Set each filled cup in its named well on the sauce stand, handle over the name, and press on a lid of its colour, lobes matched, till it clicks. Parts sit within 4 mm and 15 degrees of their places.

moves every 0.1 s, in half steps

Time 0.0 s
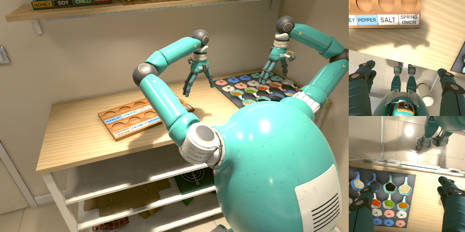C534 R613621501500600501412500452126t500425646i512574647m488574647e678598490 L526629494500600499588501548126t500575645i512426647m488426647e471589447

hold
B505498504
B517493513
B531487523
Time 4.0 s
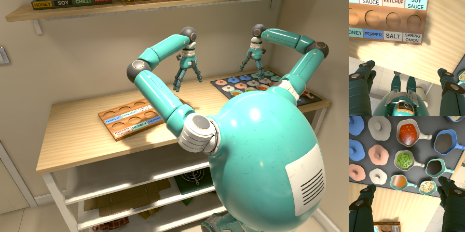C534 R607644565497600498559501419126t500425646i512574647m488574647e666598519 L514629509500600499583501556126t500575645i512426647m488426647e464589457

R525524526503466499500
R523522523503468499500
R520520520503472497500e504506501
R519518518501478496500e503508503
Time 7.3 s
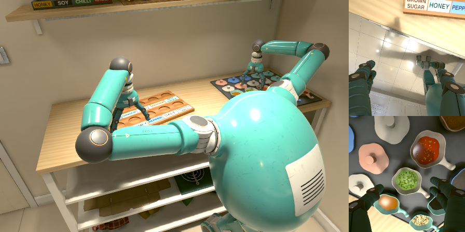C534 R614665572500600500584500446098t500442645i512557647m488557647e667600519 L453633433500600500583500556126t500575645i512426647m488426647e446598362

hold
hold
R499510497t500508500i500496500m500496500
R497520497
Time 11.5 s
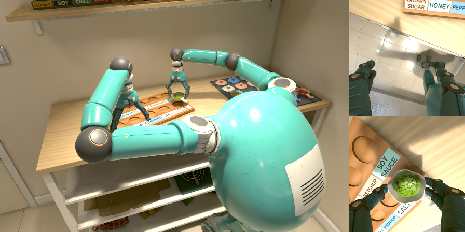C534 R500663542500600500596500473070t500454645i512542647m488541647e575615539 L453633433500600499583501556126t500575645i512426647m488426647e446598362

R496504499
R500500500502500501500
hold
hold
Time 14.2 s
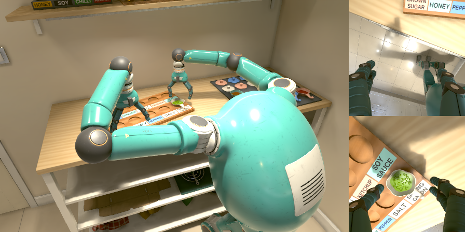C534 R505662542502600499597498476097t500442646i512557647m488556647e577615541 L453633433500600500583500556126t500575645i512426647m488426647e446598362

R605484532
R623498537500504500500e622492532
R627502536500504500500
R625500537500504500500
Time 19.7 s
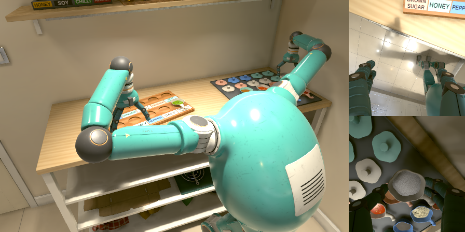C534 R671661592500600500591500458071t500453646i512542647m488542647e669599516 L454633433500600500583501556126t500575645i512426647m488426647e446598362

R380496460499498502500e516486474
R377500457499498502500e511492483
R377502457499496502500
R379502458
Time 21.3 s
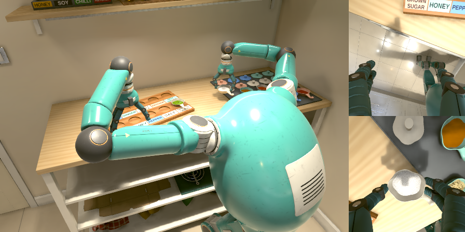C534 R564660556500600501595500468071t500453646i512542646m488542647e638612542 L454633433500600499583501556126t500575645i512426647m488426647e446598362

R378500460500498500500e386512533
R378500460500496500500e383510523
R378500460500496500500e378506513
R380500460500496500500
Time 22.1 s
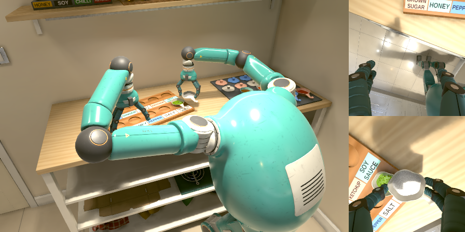C534 R511660538500600501596500472071t500453646i512542646m488542647e585614544 L454633433500600499583501556126t500575645i512426647m488426647e446598362

R380500460499498502500
R388500463501496503500
R403502469
R422504474
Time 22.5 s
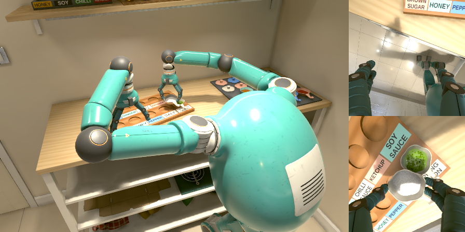C534 R487661530500600501596500474071t500453646i512542646m488542647e561613531 L453633433500600499583501556126t500575645i512426647m488426647e446598362

R450510484
R473516492
R487512500
hold
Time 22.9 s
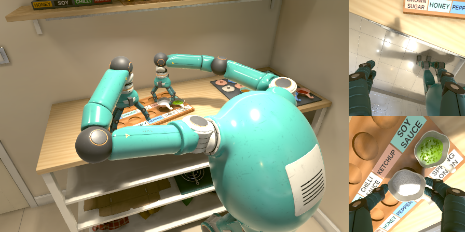C534 R479663528500600502597500474071t500453646i512542646m488542647e554614525 L454633433500600499583501556126t500575645i512426647m488426647e446598362

hold
hold
hold
R502508501496498500500
R501518503493498502500
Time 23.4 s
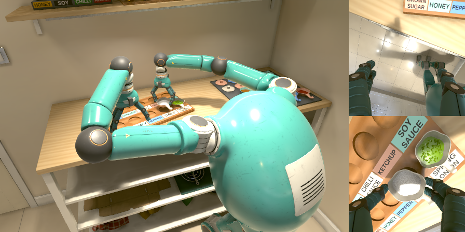C534 R479664528499600501597501474071t500453646i512542646m488542647e554615526 L454633433500600500583501556126t500575645i512426647m488426647e446598362

R502524505490498503500
R501524503490498505500
R501524503492500504500
R500520500
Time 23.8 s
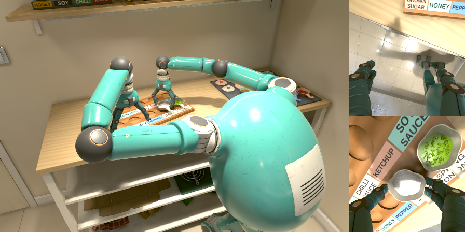C534 R480669528497600494597501475071t500453646i512542646m488542647e556618528 L454633433500600500583501556126t500575645i512426647m488426647e446598362

R500514500
R499510497
R500506500
R500502500
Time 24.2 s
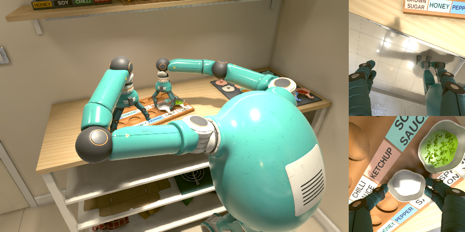C534 R480672528497600494597501475071t500453646i512542646m488542647e556620528 L454633433500600500583501556126t500575645i512426647m488426647e446598362

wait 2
Rt500504500i500497500m500497500
R500498500t500501500i500500501m500499500
Rt500498500i500502500m500502500
Rt500497500i500503500m500503500
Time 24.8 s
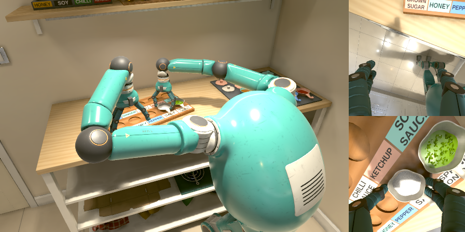C534 R480671528497600494597501475073t500452646i512544647m488543647e556620528 L454633433500600500583501556126t500575645i512426647m488426647e446598362

Rt500496500i500504500m500504500
Rt500492500i500509500m500510500
R500498500t500491500i500512500m500513500
R500486500
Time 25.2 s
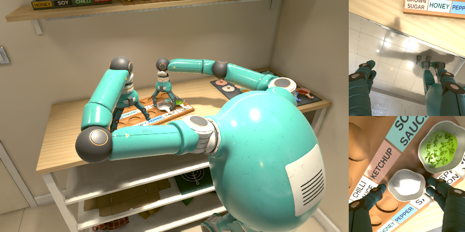C534 R480671528497600494597501475089t500445646i512551647m488551647e556620528 L454633433500600500583501556126t500575645i512426647m488426647e446598362

R500468500
R519458505
R548456515501500498500
R581470528501502498500
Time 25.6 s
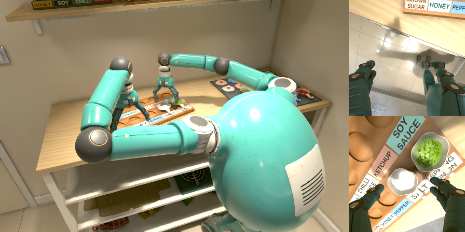C534 R484663530497600494597501475098t500442646i512557647m488557647e560616531 L453633433500600500583500556126t500575645i512426647m488426647e446598362

R607488535
R620500540501502498500
R623500541501504498500
R626500540
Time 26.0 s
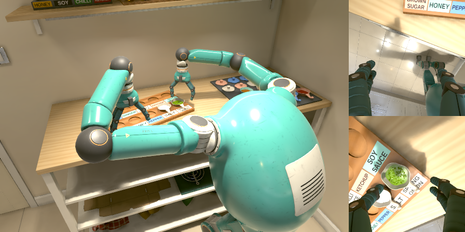C534 R509662538497600495596501473098t500442646i512557647m488557647e585616544 L454633433500600500583500556126t500575645i512426647m488426647e446598362

R624500539499502497500
R622500540501504498500
R622500540501504498500
R622500540501504498500
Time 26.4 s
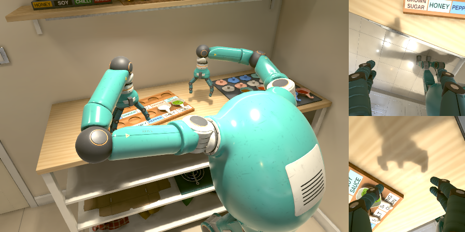C534 R536661547498600496595501470098t500442646i512557647m488557647e611616548 L454633433500600500583500556126t500575645i512426647m488426647e446598362

R624500539501504498500
R624498539501504498500e613478476
R622498540501504498500
R622500540501504498500
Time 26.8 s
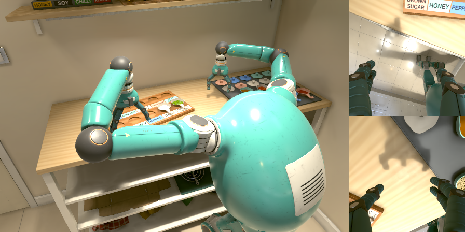C534 R563661556498600497595501467098t500442646i512557647m488557647e637612542 L454633433500600500583500556126t500575645i512426647m488426647e446597362

R622500540501504498500
R622498540501504498500
R621498542503506499500
R622500540
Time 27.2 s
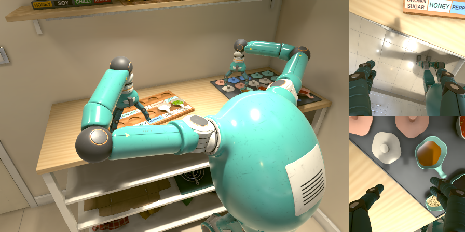C534 R589661565499600498593500464098t500442646i512557647m488557647e656607531 L454633433500600500583500556126t500575645i512426647m488426647e446597362

R622500540503504499500
R623498541503504499500
R621498542503504499500
R621498542503504499500
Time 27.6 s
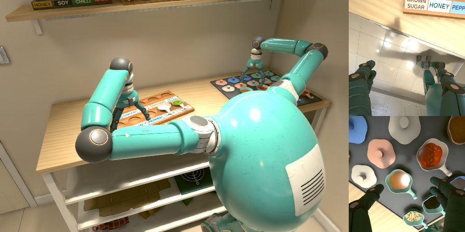C534 R616661574499600499592500461098t500442646i512557647m488557647e667600519 L454633433500600500583500556126t500575645i512426647m488426647e446597362

R621500542503504499500
R622498540e515492476
R616500538501502498500
R600502535503502499500
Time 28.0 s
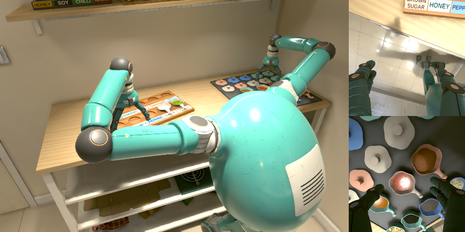C534 R639661582500600499591500460098t500442646i512557647m488557647e670597513 L454633433500600500583500556126t500575645i512426647m488426647e446598362

R585508529503502499500
R559514519
R532520512501502498500
R513516505
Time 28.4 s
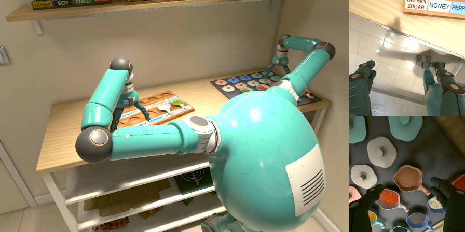C534 R656664587500600500591500458098t500442646i512557647m488557647e670598514 L454633433500600500583501556126t500575645i512426647m488426647e446598362

hold
R502500501
hold
hold
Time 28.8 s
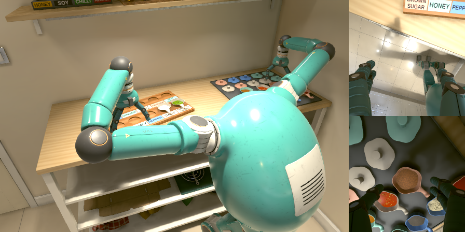C534 R657665588501600500591499458098t500442646i512557647m488557647e670598514 L454633433500600500583501556126t500575645i512426647m488426647e446598362

R498512499t500503500i500499500m500499500
R499522497499500502500t500506500i500496500m500496500
R501532498
R501534498i500496500m500496500
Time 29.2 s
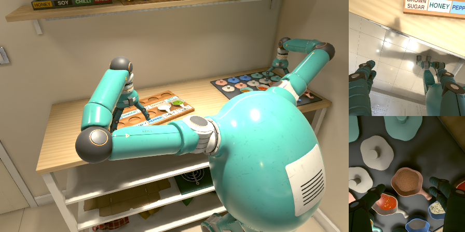C534 R657669587500600500591500458091t500446646i512554647m488555647e670598514 L454633433500600500583501556126t500575645i512426647m488426647e446598362

R501530498500498500500i500496500m500496500
R500522500i500496500m500496500
R500512500t500501500i500495500m500496500
Rt500502500i500495500m500496500
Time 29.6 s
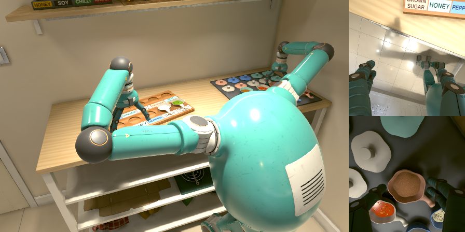C534 R657674587500600500591500459085t500448646i512550647m488550647e670599515 L454633433500600500583501556126t500575645i512426647m488426647e446598362

R500500500t500503500i500495500m500496500
Rt500503500i500495500m500495500
Rt500503500i500495500m500495500
Rt500503500i500495500m500495500
Rt500504500i500495500m500495500
Ri500495500m500495500
Rt500499500i500501500m500495500
Rt500501500i500499500m500499500
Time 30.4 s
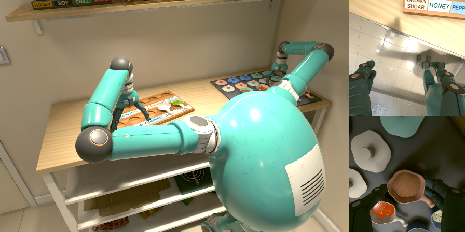C534 R657674587500600500591500459073t500452646i512542647m488541647e670599515 L454633433500600500583501556126t500575645i512426647m488426647e446598362

R500498500t500505500i500497500m500498500
R500482500t500509500i500494500m500497500
R496462499
R486444493i500494499m500494499
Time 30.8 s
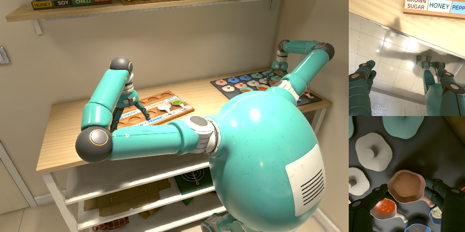C534 R656670587500600500591500459072t500453646i512542647m488542647e670598514 L454633433500600499583501556126t500575645i512426647m488426647e446598362

R468436482500498500500
R435454468
R405480452500496500500
R390496445498494499500e504498495
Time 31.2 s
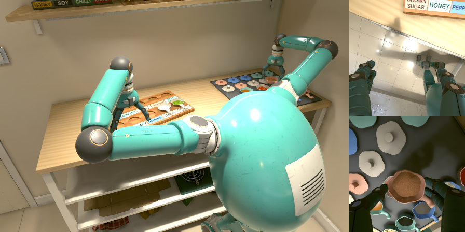C534 R643660581500600501592500460071t500453646i512542646m488541646e671595510 L454633433500600499583501556126t500575645i512426647m488426647e446598362

R385500443498494499500e500506506
R384500445497494501500e494510515
R387502443497494501500
R387500443500494500500
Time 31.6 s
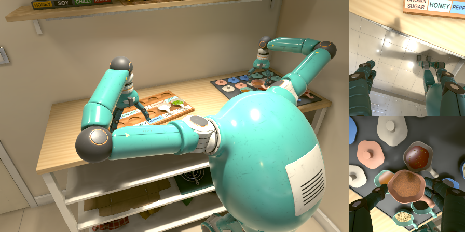C534 R618660568500600500594500465071t500453646i512542646m488541646e670597513 L454633433500600499583501556126t500575645i512426647m488426647e446597362

R387500443500494500500
R386500445499494502500
R386502445497492501500
R388502444498492499500
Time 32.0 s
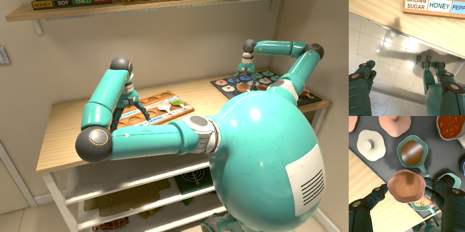C534 R593660556500600501595500469071t500453646i512542646m488541646e662603525 L454633433500600499583501556126t500575645i512426647m488426647e446597362

R387500443500492500500e421536569
R386500445500494500500e412532566
R386500445500494500500e398532563
R387500443498492499500e388528555
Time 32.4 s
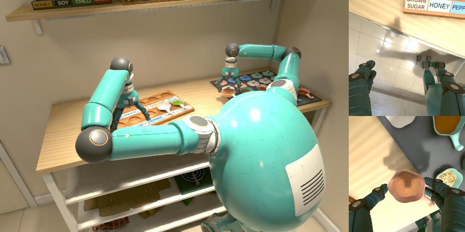C534 R568660544500600501597500474071t500453646i512542646m488541646e643611540 L454633433500600499583501556126t500575645i512426647m488426647e446598362

R384500445499492502500e382522544
R386500445499494502500e379518532
R387500443500494500500e373514522
R386500445500492500500e369510509
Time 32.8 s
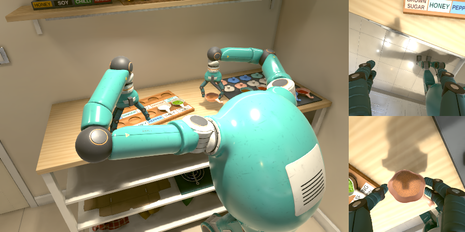C534 R543660531500600501598500480071t500453646i512542646m488541646e616615547 L454633433500600499583501556126t500575645i512426647m488426647e446597362

R386500445499492502500e371508497
R386500445499494502500e375502486
R387500443500494500500
R388498446502494501500
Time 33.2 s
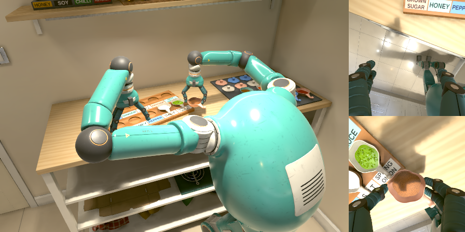C534 R518660519500600501599500485071t500453646i512542646m488541646e588615545 L454633433500600499583501556126t500575645i512426647m488426647e446598362

R395500449501496503500
R411500457
R430498466499498502500
R448498474
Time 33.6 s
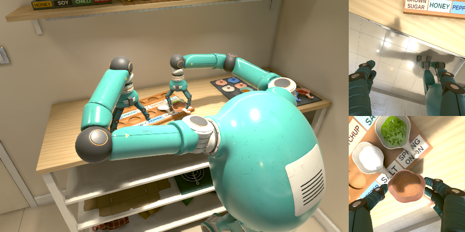C534 R499660509500600501599500487071t500453646i512542646m488541646e568615536 L453633433500600499583501556126t500575645i512426647m488426647e446598362

R468500484
R484500492501498503500
hold
R500500500
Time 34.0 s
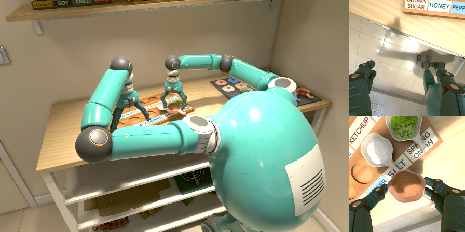C534 R494660507499600502599501488071t500453646i512542646m488541646e564614533 L454633433500600499583501556126t500575645i512426647m488426647e446598362

hold
hold
B500502500
B501505499
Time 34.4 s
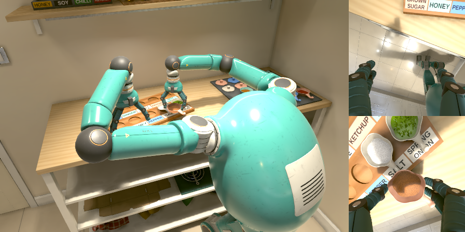C534 R494660507499600501599501488071t500453646i512542646m488541646e564614533 L453633433500600499583501556126t500575645i512426647m488426647e446598362

B502509498
B503513497
B504516496
R498500499501500498500 B505519495
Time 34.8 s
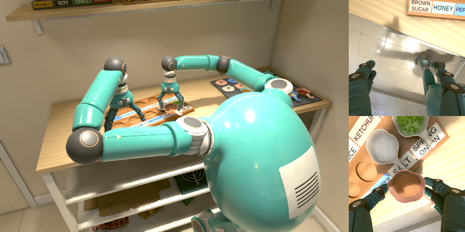C534 R489660506499600501599501487071t500453646i512542646m488541646e560614532 L448633432500600500583501555126t500575645i512426647m488426647e440598361

B505522495
B506525494
B506528494
B507531493
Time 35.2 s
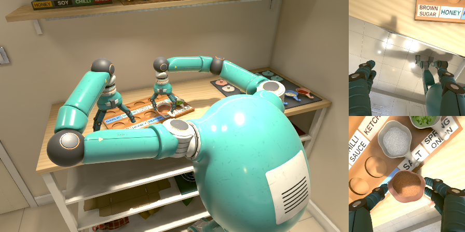C534 R480660503500600502599501485071t500453646i512542646m488541646e551614527 L437633430500600499584501554126t500575645i512426647m488426647e429598360

B508533492
B508534492
B508535492
B509537491
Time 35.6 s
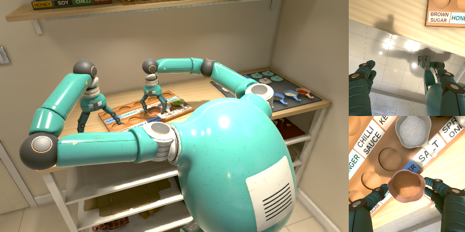C534 R467660500500600502599501483071t500453646i512542646m488541646e540614523 L423633428500600499586501552126t500575645i512426647m488426647e414598358

B510538491
B509539491
B509539491
B509538491
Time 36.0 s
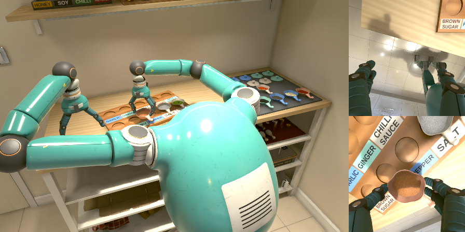C534 R453660496500600502598501480071t500453646i512542646m488541646e526614517 L407633426500600500587501549126t500575645i512426647m488426647e396598356

B509537492
B509537492
B509536491
B508535492
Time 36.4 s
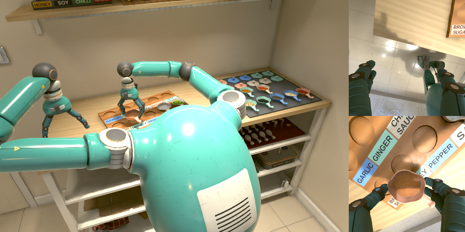C534 R440660494500600502597501478071t500453646i512542646m488541646e513614513 L391633424500600500588501547126t500575645i512426647m488426647e379598355

B507532493
B507530493
B507528493
B506525494
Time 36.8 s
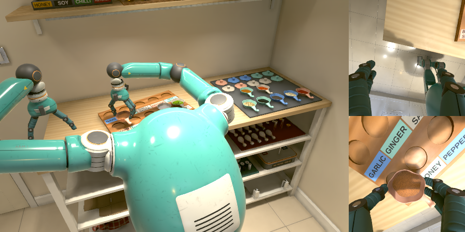C534 R429660492500600502597501476071t500453646i512542646m488541646e503614509 L379633423500600500589501545126t500575645i512426647m488426647e364598354

B505522495
B505519496
B504516496
B503513497
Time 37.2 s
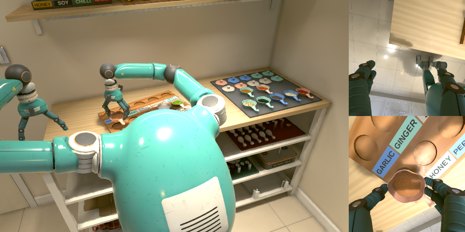C534 R422660491500600502597500474071t500453646i512542646m488541646e496614507 L372633423500600500590501544126t500575645i512426647m488426647e355598354

B502509498
B501505499
hold
hold
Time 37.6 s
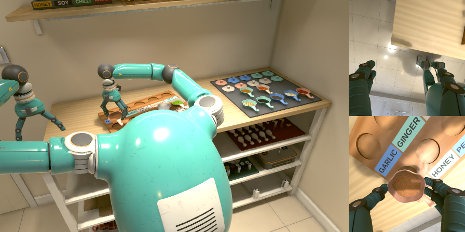C534 R421660491500600502597500474071t500453646i512542646m488541646e493614506 L370633423500600500590501544126t500575645i512426647m488426647e353598354

hold
hold
hold
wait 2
R500508502
